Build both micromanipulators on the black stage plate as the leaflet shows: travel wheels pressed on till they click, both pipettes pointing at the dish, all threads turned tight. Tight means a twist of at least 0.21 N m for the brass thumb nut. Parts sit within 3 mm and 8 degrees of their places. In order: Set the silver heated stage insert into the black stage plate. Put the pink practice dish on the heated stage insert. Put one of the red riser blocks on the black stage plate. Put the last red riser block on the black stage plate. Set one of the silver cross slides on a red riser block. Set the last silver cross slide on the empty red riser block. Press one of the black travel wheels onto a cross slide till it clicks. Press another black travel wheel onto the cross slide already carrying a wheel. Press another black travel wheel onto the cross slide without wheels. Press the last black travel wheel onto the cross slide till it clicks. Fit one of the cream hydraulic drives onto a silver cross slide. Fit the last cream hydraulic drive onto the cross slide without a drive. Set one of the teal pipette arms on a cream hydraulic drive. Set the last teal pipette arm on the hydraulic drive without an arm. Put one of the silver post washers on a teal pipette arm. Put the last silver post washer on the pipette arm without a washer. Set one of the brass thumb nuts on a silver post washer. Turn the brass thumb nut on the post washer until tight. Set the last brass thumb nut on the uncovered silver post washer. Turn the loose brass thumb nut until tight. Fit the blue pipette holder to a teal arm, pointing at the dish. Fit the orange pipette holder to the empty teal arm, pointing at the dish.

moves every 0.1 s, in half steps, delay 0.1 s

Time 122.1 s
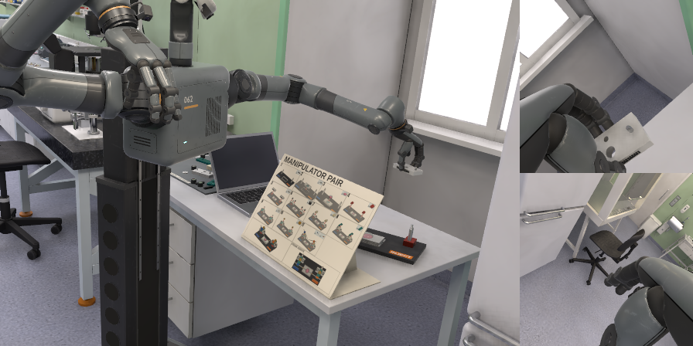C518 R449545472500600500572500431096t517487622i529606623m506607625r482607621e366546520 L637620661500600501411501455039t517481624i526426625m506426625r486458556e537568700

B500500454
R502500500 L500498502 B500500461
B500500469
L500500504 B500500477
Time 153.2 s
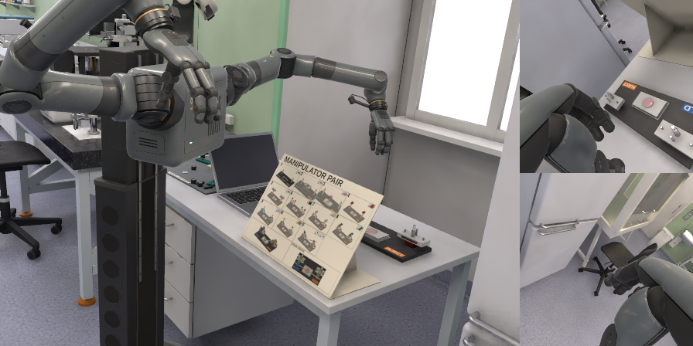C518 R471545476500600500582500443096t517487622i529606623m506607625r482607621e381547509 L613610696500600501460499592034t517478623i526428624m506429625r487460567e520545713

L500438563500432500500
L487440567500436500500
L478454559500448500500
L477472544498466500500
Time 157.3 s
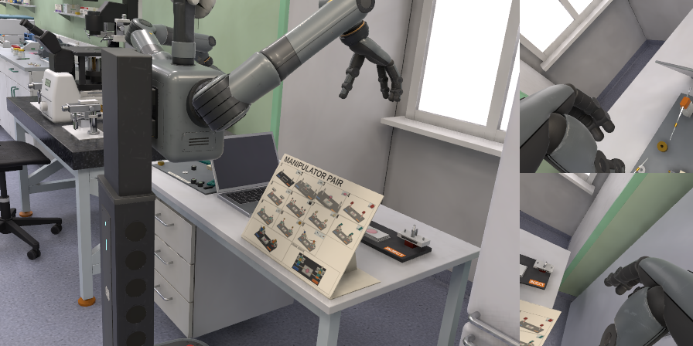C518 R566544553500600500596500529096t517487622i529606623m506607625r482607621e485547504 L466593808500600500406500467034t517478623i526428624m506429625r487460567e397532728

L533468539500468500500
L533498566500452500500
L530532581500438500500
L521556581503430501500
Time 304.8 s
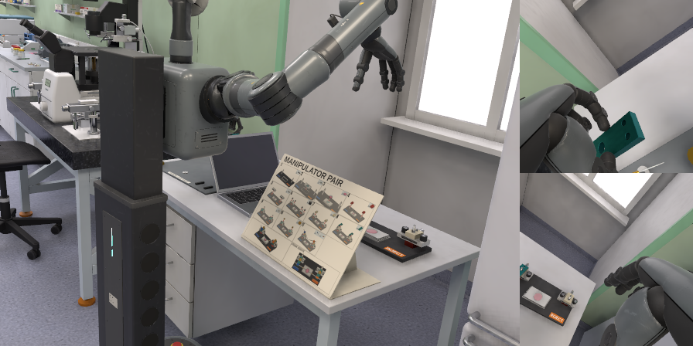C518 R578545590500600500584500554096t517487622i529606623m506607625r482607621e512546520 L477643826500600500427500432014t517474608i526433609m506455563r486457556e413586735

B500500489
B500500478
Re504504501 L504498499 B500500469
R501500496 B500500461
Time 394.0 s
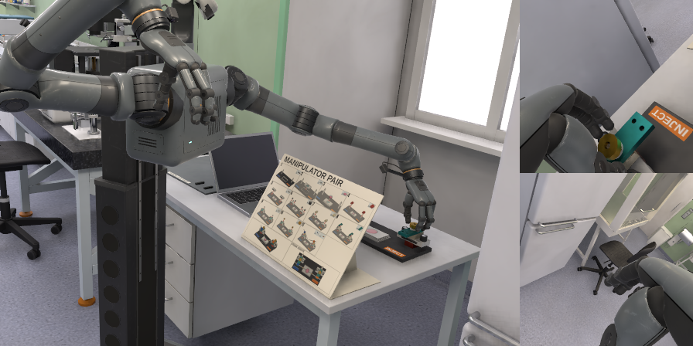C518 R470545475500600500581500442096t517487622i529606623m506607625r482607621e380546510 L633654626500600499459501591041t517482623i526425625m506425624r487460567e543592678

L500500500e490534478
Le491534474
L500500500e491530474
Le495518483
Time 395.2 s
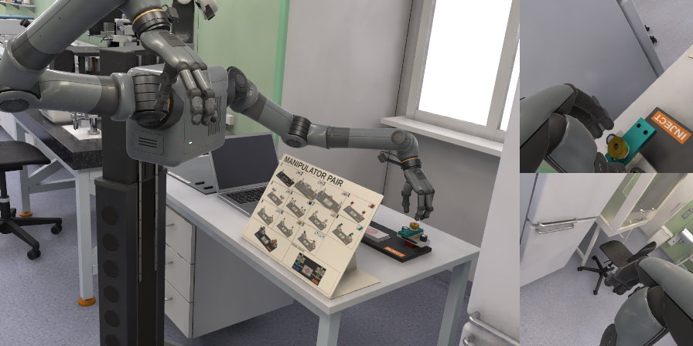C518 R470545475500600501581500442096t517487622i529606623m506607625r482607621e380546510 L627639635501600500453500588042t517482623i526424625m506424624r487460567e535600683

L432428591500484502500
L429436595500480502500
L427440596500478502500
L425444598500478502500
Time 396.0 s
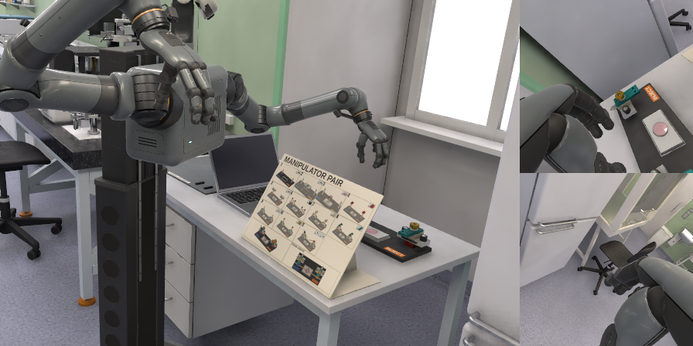C518 R470545475500600500581500442096t517487622i529606623m506607625r482607621e380546510 L597616675502600499428502569042t517482623i526424625m506424624r487460567e500598715

L422456603501476504500
L421458605499476504500
L423460606500476502500
L423460606502478502500
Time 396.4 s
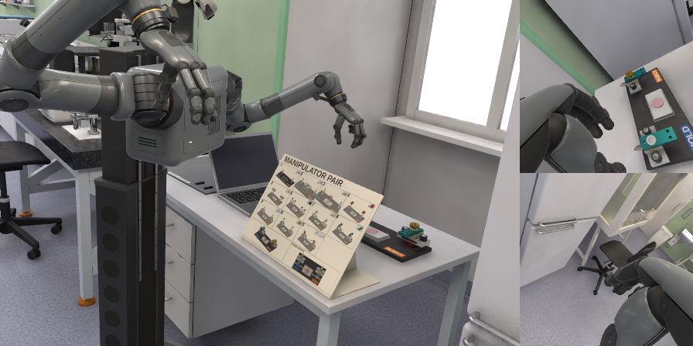C518 R470545475500600500581500442096t517487622i529606623m506607625r482607621e380546510 L580606697501600499417501555042t517482623i526424625m506424624r487460567e483600718

L424460604502480502500
L426460600500484502500
L432464593500486502500
L446474573500490502500
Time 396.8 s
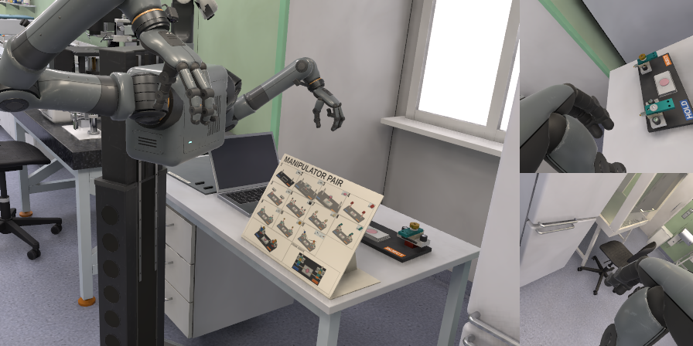C518 R470545475500600500581500442096t517487622i529606623m506607625r482607621e380546510 L563597720501600500410501543042t517483623i526424625m506424624r487460567e472600718

L464482550500494502500
L483492525
L495498507
hold
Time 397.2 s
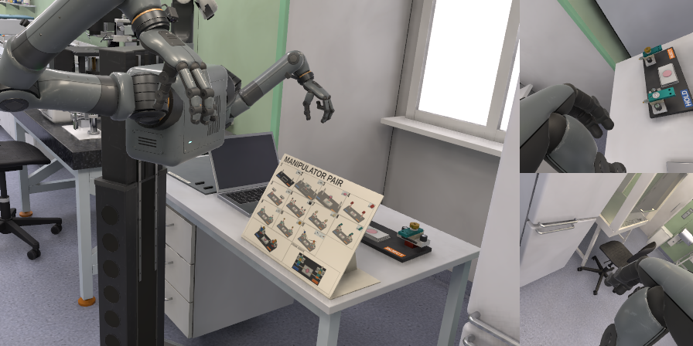C518 R470545475500600500581500442096t517487622i529606623m506607625r482607621e380546510 L559595725500600500409501541042t517483623i526424625m506424624r487460567e470600718

hold
B500500501
B500500510
B500500526
R502500500 L500500502 B500500546
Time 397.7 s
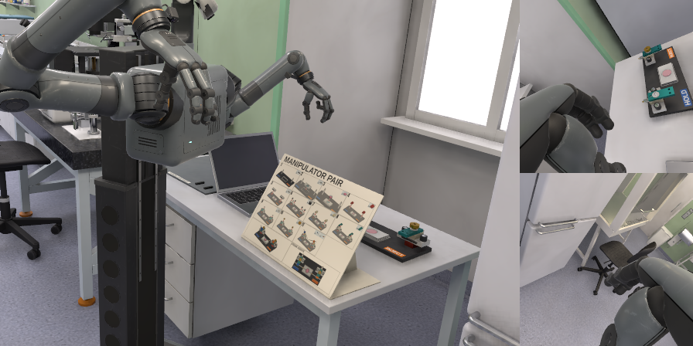C518 R474545476501600500583500444096t517487622i529606623m506607625r482607621e383546508 L556595728500600500408500539042t517482623i526424625m506424624r487460567e466600719

R503500503 L499502504 B500500559
L499502504 B500500565
L497500501500498500500 B500500563
R500500500 B500500557
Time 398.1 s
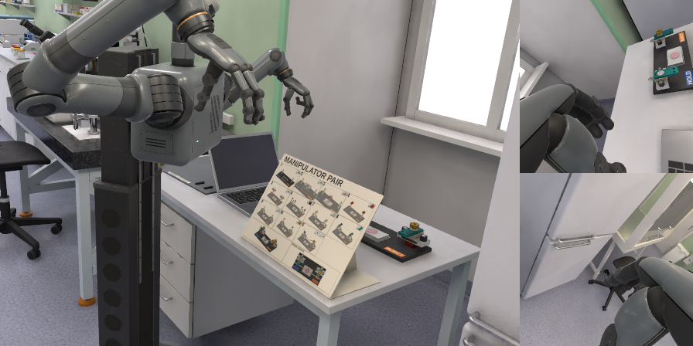C518 R498545485500600500592500461096t517487622i529606623m506607625r482607621e403546500 L532596748500600500402500520042t517483623i526424625m506424624r487460567e446600722

B500500545
R499500497 L501500498 B500500527
L503500499 B500500509
R497500496 L504500497500502500500
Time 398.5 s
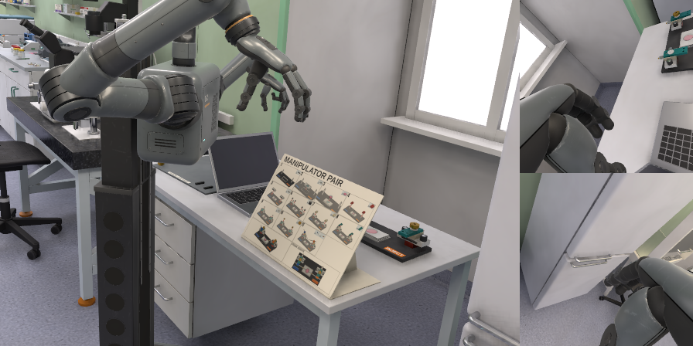C518 R510545491500600500595500469096t517487622i529606623m506607625r482607621e414546497 L519596757500600500401500511042t517483623i526424625m506424624r487460567e436600723

hold
R498500499
hold
hold
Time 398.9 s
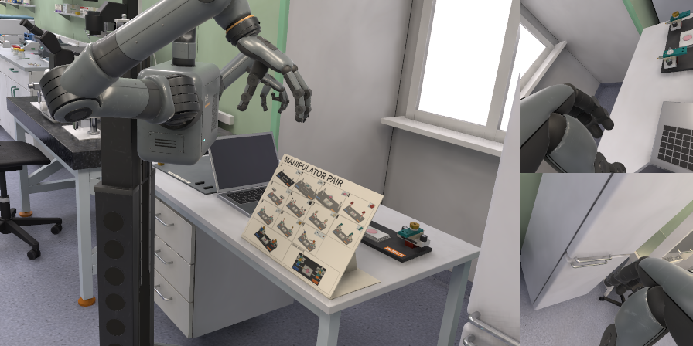C518 R509545490500600500595500469096t517487622i529606623m506607625r482607621e413546497 L520595756500600500401500512042t517483623i526424625m506424624r487460567e436600723

hold
hold
L497502501500498500500
L488506505500496500500
L453518520500492500500
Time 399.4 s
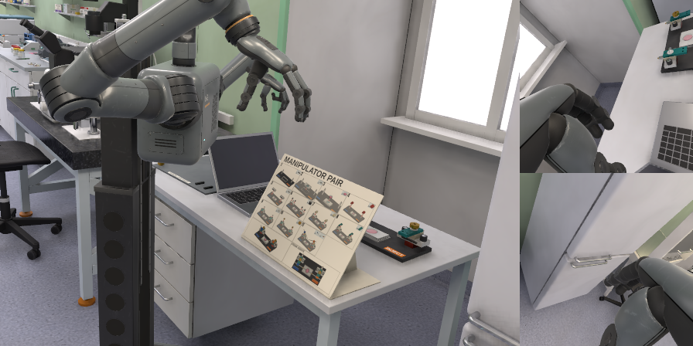C518 R509545490500600500595500469096t517487622i529606623m506607625r482607621e413546497 L519596756500600500401500511042t517483623i526424625m506424624r487460567e436600722

L416528535500490500500
L393536543500486500500
L385540546500484500500
L384544547500482500500
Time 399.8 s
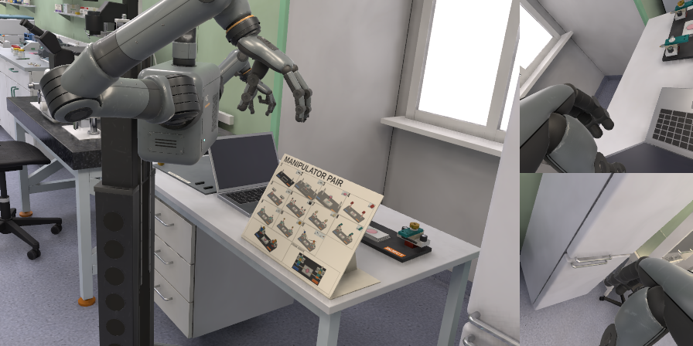C518 R509545490500600500595500469096t517487622i529606623m506607625r482607621e413546497 L498604765501600500400501501042t517483623i526424625m506424624r487460567e425605713

L389546547501482503500
L389548547501480503500
L390550546500478500500
L391552544500478500500
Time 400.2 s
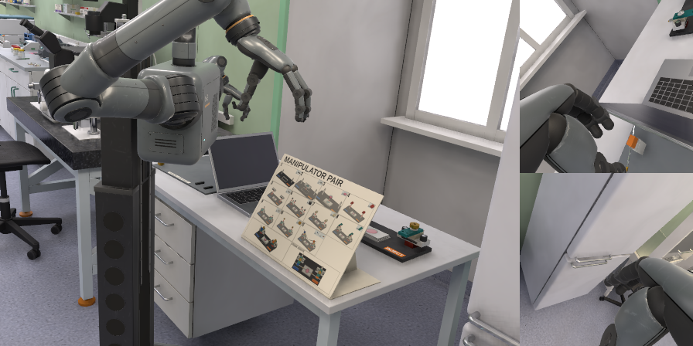C518 R509545490500600500595500469096t517487622i529606623m506607625r482607621e413546497 L476613774500600500401500488042t517483623i526424625m506424624r487460567e417607703

L391554544499478502500
L392556542501478503500
L393558540502478501500
L393560539502478501500
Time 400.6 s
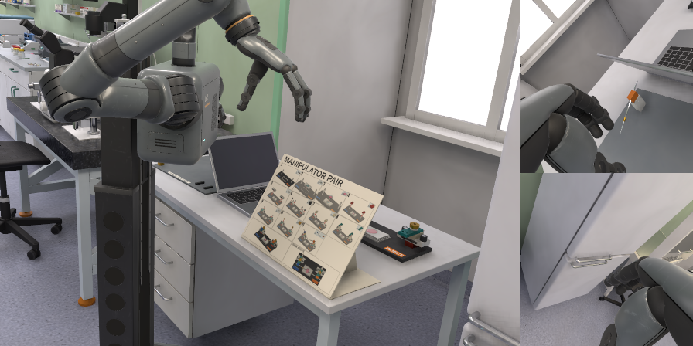C518 R509545490500600500595500469096t517487622i529606623m506607625r482607621e413546497 L449627784500600500405500469042t517483623i526424625m506424624r487460567e413607698

L394560537502478501500
L395564535500480500500
L398566534500480500500
L401568533502480501500
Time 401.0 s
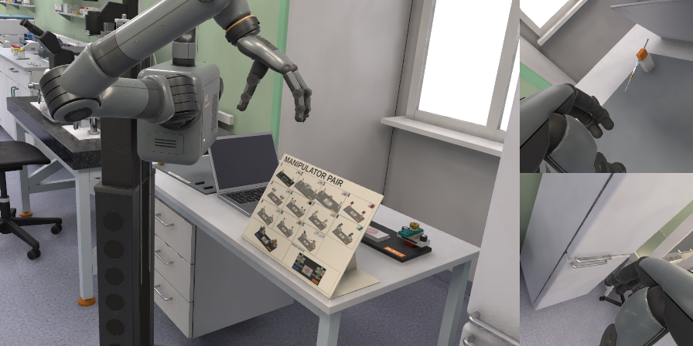C518 R509545490500600501595500469096t517487622i529606623m506607625r482607621e413546497 L426641791501600499411500455042t517483623i526424625m506424624r487460567e412605698

L402570532501482503500
L409572526501486503500
L421568521502488501500
L444558516502492501500
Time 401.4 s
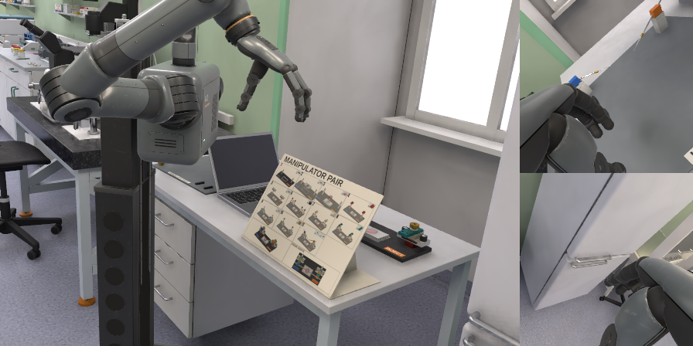C518 R509545490500600501595500469096t517487622i529606623m506607625r482607621e413546497 L407656797501600499416500445042t517483623i526424625m506424624r487460567e413601704

L468542510503496504500
L487522507503498504500
hold
hold
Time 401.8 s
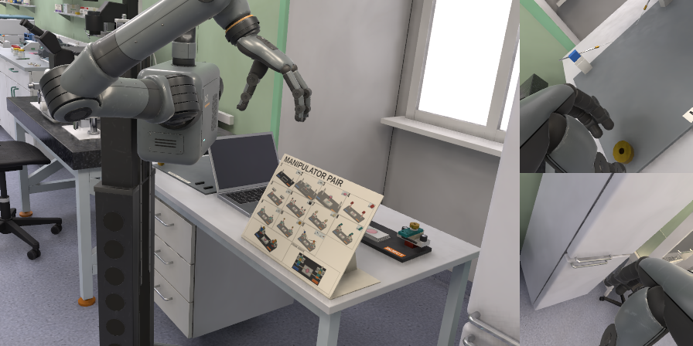C518 R509545490500600500595500469096t517487622i529606623m506607625r482607621e413546497 L402662798500600500417500444042t517483623i526424625m506424624r487460567e414599708

hold
hold
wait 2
L502500501
hold
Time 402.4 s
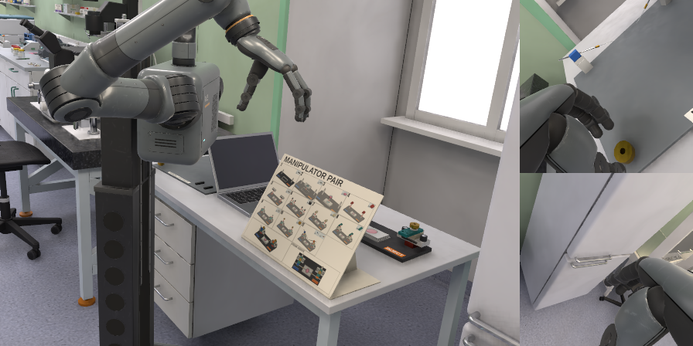C518 R509545490500600500595500469096t517487622i529606623m506607625r482607621e413546497 L402662798499600500417500444042t517483623i526424625m506424624r487460567e414599708

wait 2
L503514499
L503528499
L501536498
L500536500t500498500i500502500m500502500
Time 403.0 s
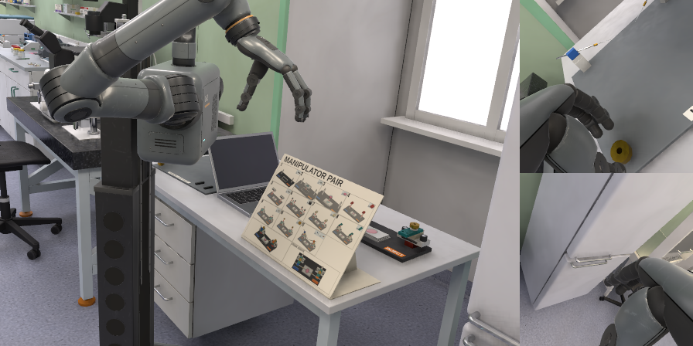C518 R509545490500600500595500469096t517487622i529606623m506607625r482607621e413546497 L403666798499600500417500444042t517483623i526424625m506424624r487460567e416600709

L500530500t500492500i499508500m500508500
L500520500t500489500i499512500m500512500
L500510500t501491499i500504499m500504499r500500499
Lt500501500i500501500m500499500r500501500
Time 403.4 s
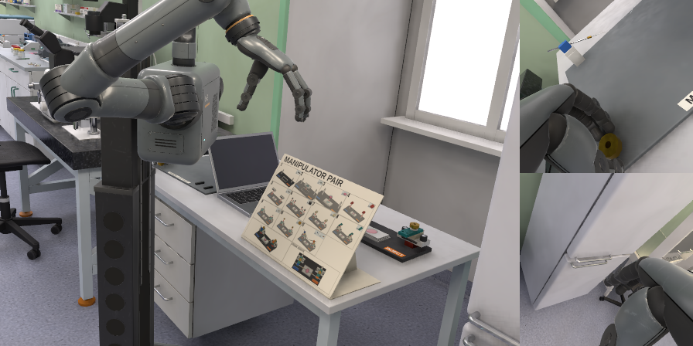C518 R509545490500600500595500469096t517487622i529606623m506607625r482607621e413546497 L403672798500600500417500444024t517474623i525433624m506433624r487460567e418599712

Lt500496499i500504499m500504499r500500499
Lt502480494i499513497m500512496r500499498
Lt504466487i498519494m500519493r500500497
Lt505464484i498519493m500518492r500500497
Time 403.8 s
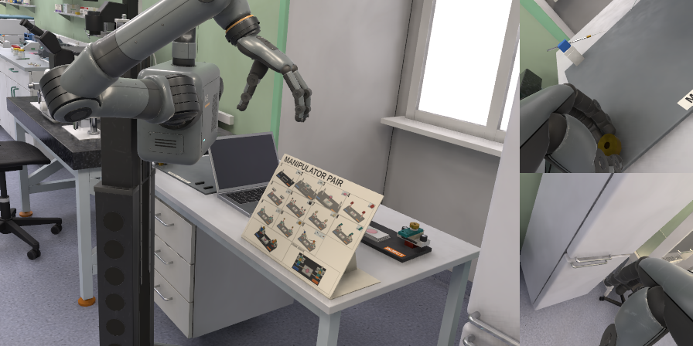C518 R509545490500600500595500469096t517487622i529606623m506607625r482607621e413546497 L403672798499600500417500444021t517472623i525435624m506435624r487459565e418599712

L500496500t504466486i499518494m500517493r500500497
L502478501t503469488i499516495m500516494r500500497
L507454499t503473490i499514496m500514495r500500497
L522424496500502500500t503477492i499512496m500512495r500500497
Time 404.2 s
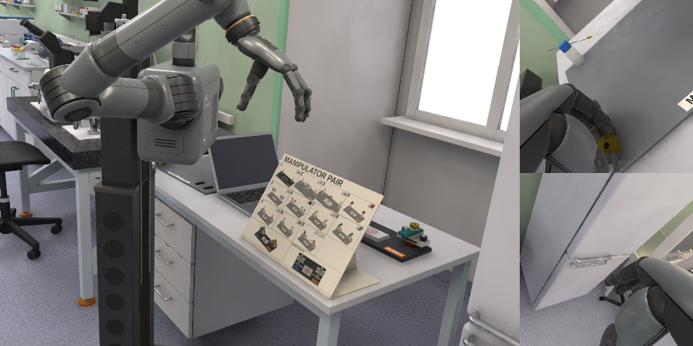C518 R509545491500600500595500469096t517487622i529606623m506607625r482607621e413546497 L403667798499600500417500444020t516471623i525436624m506435624r487460561e416600709

L540402492498504499500t503482494i499510497m500510496
L561394487498506499500t502485496i499508498m500509497r500499498
L576398484498508499500t501488496i499507498m500507497r500499498e491514470
L589404482499508497500t501489497i500506498
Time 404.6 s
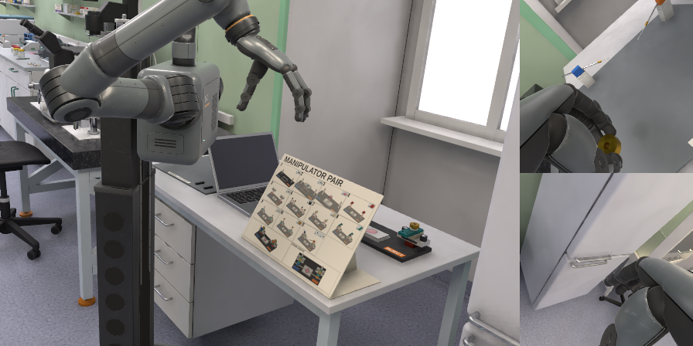C518 R509545490500600500595500469096t517487622i529606623m506607625r482607621e413546497 L413648796499600500416499446021t517472623i525435625m506435624r487459558e411603700

L596410481499508497500m500506498r500499499
L601416477498508499500t501485496i499507498m500507497
L604422474498508499500t502482495i499508498m500508497r500499499
L609428470498510499500t502481495i499509498m500509497
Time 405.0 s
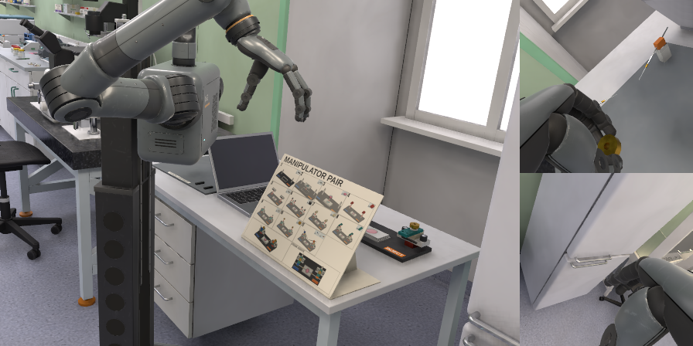C518 R509545490500600500595500469096t517487622i529606623m506607625r482607621e413546497 L434629792499600500413499451021t517473623i525436624m506435624r487458557e411605698

L613434467498510499500t502480494i499510497m500510496
L614442465498510499500t502481494
L615446463499510497500t502482495m500510496
L615450459501512498500
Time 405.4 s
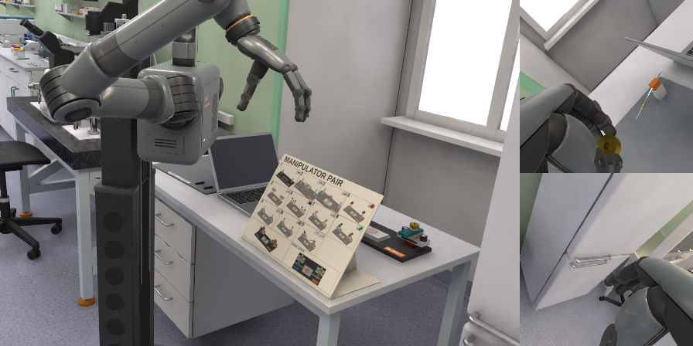C518 R509545490500600500595500469096t517487622i529606623m506607625r482607621e413546497 L458615785499600500410499457020t517472623i525436624m506435624r486457556e414605701

L615454454500512500500e531506528
L617460451498510499500t502483495i499508498m500509497e533504531
L618466449498510499500t502484495e533502531
L617472446500510500500
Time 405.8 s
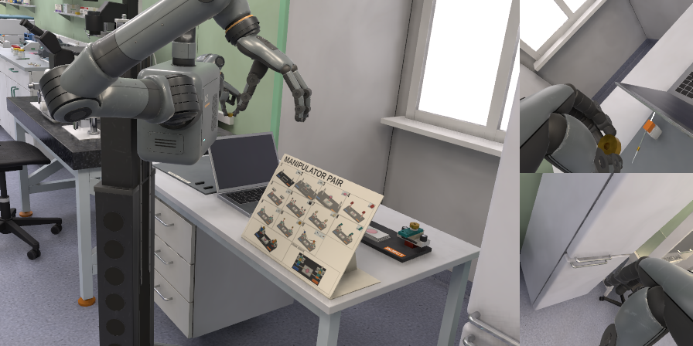C518 R509545490500600500595500469096t517487622i529606623m506607625r482607621e413546497 L483606775500600500406500465021t517472623i525436625m506435624r486457556e421606708

L616474444500510500500t501484496
L614480438499512497500
L613484436499512497500t501485496m500508497
L613490433500510500500t501485496i499507498
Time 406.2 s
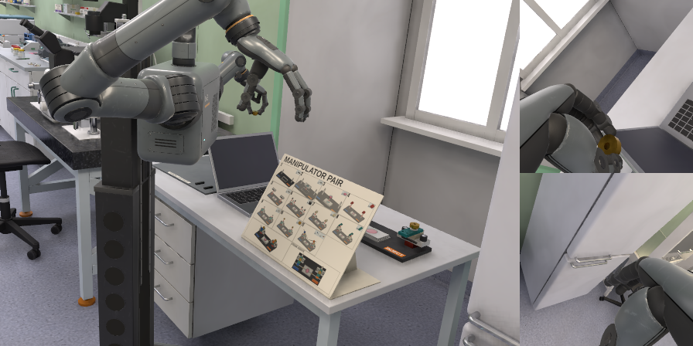C518 R509545490500600500595500469096t517487622i529606623m506607625r482607621e413546497 L509601762500600500404500473021t517473623i525436625m506435624r486457556e430605715

L612496430500510500500t501486496
L609502427501510498500
L606506425499508497500t501487496m500507497
L603510421499508497500t501487497
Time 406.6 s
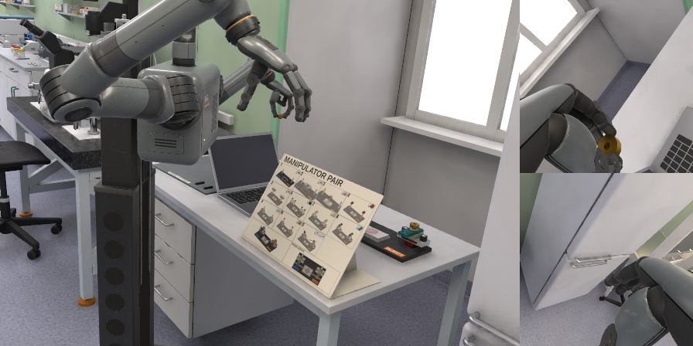C518 R509545490500600500595500469096t517487622i529606623m506607625r482607621e413546497 L536600745499600500402499480021t517473623i525436625m506435624r486457556e441603722

L600516417501510498500
L597522416500508500500t502485496m500508497
L595526415498508499500
L592532413499508497500
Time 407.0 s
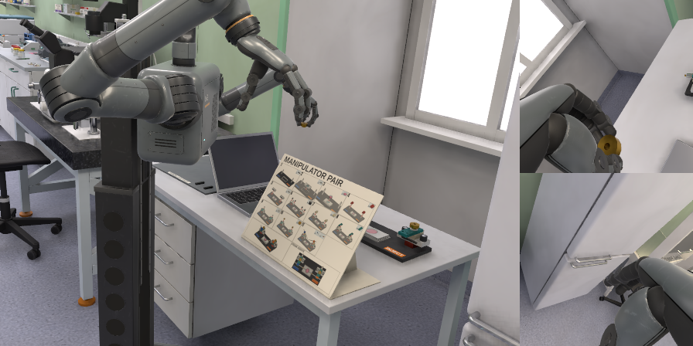C518 R509545490500600500595500469096t517487622i529606623m506607625r482607621e413546497 L558604726499600500401499487021t517473623i525436625m506435624r486457556e455600727

L588538411499506497500
L583544408499506497500
L578550408
L572558407501504498500
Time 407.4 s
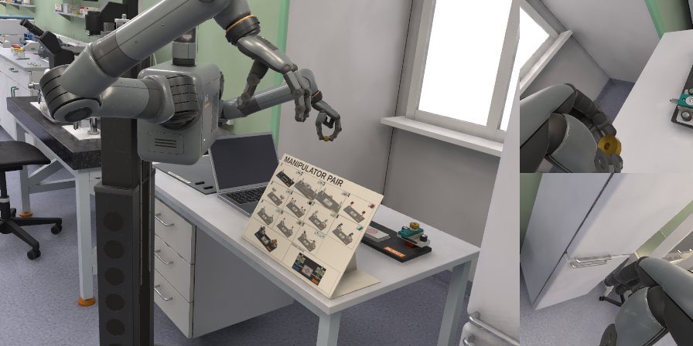C518 R509545490500600500595500469096t517487622i529606623m506607625r482607621e413546497 L574612709499600500400499491021t517473623i525436625m506435624r486457556e471599728

L568562407
L562572408
L556580412
L547590421
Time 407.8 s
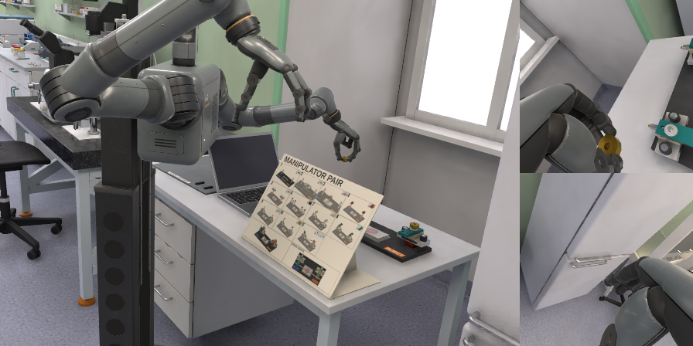C518 R509545490500600500595500469096t517487622i529606623m506607625r482607621e413546497 L588627689499600501400499492021t517473623i525436625m506435624r486457556e485603722

L536594433
L522584455
L510566476
L502538492
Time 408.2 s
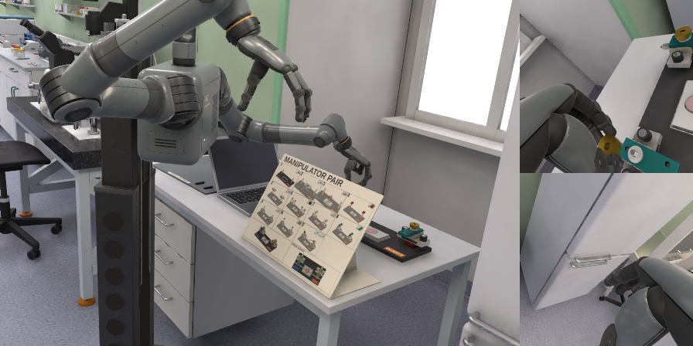C518 R510545490500600500595500469096t517487622i529606623m506607625r482607621e413546497 L595645677500600501400500492021t517473623i525436625m506435624r486457556e490610714

hold
hold
hold
L500500500
